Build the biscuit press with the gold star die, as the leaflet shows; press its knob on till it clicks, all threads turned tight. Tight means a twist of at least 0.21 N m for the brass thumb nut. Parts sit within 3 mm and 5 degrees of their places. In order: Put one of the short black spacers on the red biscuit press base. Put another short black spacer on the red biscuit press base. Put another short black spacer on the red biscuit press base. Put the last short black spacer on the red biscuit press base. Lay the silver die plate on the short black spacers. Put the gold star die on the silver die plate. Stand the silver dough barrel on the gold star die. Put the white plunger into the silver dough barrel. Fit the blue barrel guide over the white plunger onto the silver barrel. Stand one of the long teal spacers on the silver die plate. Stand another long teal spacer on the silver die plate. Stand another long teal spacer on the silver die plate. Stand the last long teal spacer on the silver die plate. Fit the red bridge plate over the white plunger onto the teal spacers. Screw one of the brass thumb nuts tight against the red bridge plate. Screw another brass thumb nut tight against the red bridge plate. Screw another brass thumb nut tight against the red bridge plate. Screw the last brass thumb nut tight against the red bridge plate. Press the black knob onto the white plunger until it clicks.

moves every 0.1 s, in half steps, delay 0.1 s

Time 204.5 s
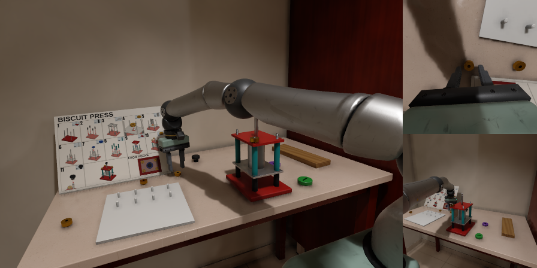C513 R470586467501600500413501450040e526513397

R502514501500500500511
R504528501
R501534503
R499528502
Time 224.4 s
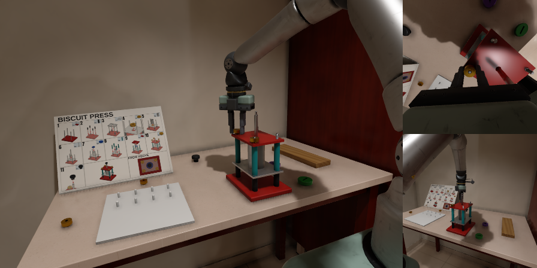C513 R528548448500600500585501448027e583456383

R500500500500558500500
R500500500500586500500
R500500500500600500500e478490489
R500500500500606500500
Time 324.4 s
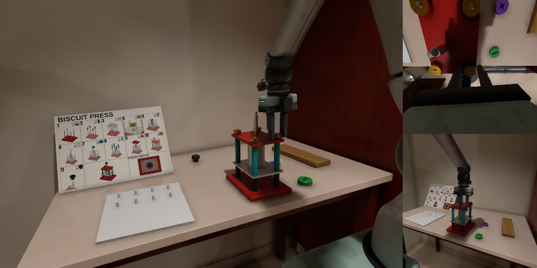C513 R556548427500600500588500548036e567438352

R500500500500392500500
R500500500500390500500
R500500500500390500500
R500500500500392500500e520500504
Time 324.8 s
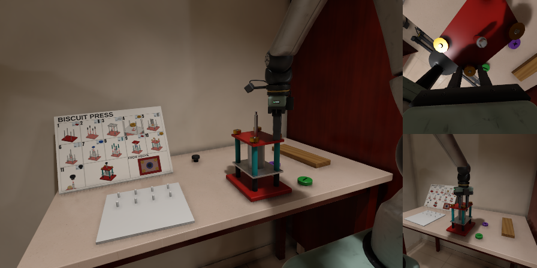C513 R556548427500600500515500599036e570438353

R501500498500392500500
R503500499500390500500
R500500500500390500500
R500500500498392499500
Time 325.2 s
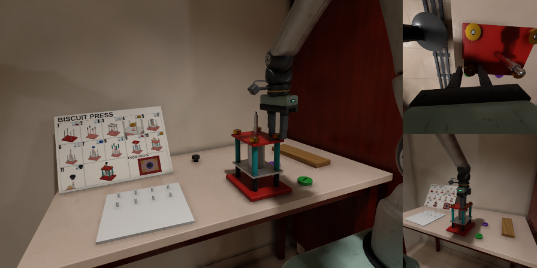C513 R557548426500600500437500578036e574438354

R500500500498392499500
R500500500500390500500
R500500500500390500500
R500500500500392500500
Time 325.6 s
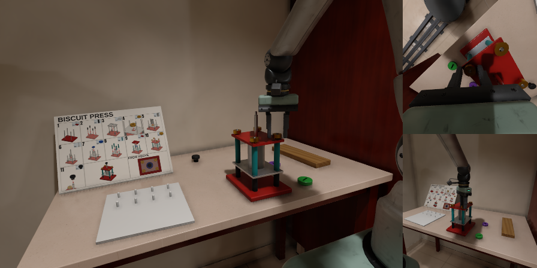C513 R557548426500600499401500516036e576438354

R500502500500392500500
R500500500500390500500
R500500500500390500500
R500500500500390500500e522502504
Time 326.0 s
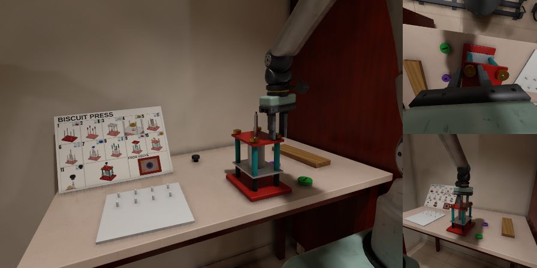C513 R557548426500600500422500438036e578438355

R500500500500392500500
R500500500500394500500
R498500499500402500500
R500500500500440500500
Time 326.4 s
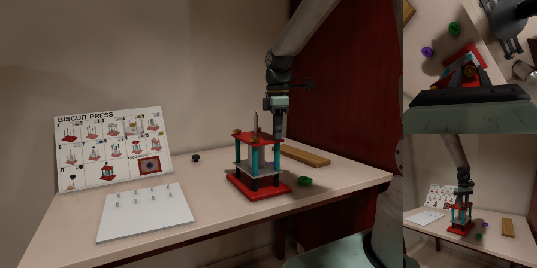C513 R557548426500600500493500400036e583439356

R500500500500480500500
hold
R500500500500500500500
hold
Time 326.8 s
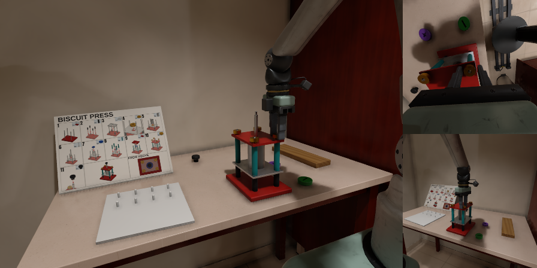C513 R557548426500600500520500402036e584439356

R500500500500500500464
hold
R500500500
hold
R500500500500506500500
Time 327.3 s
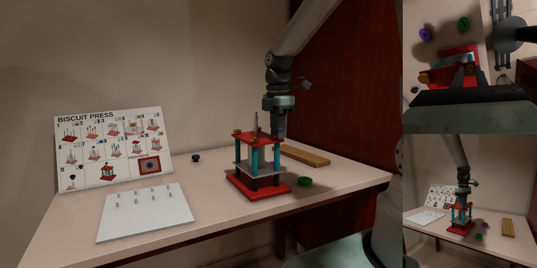C513 R557548427500600500520500402026e584439356

R500500500500534500500
R500500500500568500500
R500500500500592500500
R500500500500604500500
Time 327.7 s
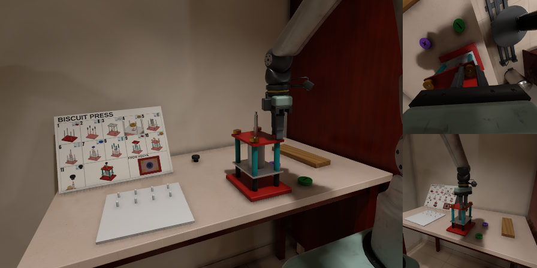C513 R557548426500600500484500401026e581438356

R500500500500608500500
R500500500500608500500
R500500500500608500500
R500500500500610500500
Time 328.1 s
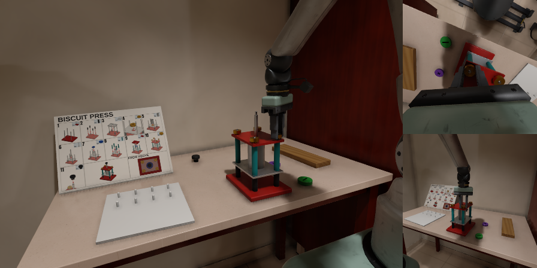C513 R557548426500600500423500436026e579438355

R500500500500610500500
R500500500500608500500
R500500500500608500500
R500500500500610500500
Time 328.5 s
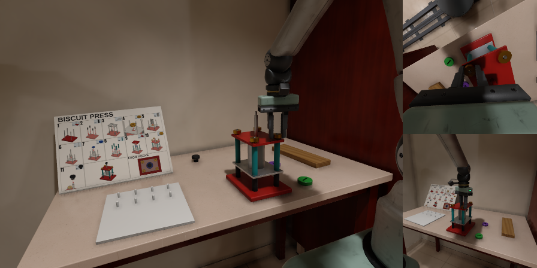C513 R557548426500600499401500514026e575438354

R500500500500610500500
R500500500500608500500e494500498
R500500500500610500500
R500498500500608500500
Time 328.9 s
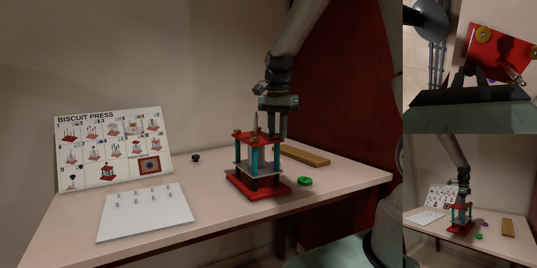C513 R556548426500600499444500583026e573438354

R500498500500598500500
R500498500500584500500
R500498500500566500500
R500498500500552500500
